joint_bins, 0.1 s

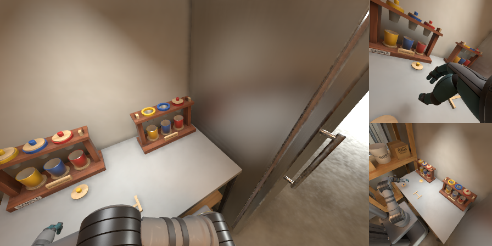R joints -71 37 2 90 -59 67 148, 350 412 122, 36 18 -92, 77 -61 18, 36, tips 13 15 104, 20 64 105, 5 63 106. Torso joints 586. Base. Camera 11 113 710, 66 -43 -62, -54 -84 0

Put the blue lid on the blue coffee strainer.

122 143 129 110 128 134 128 114 128 128 128 128 128 128 128 128 128 128 128 128 128
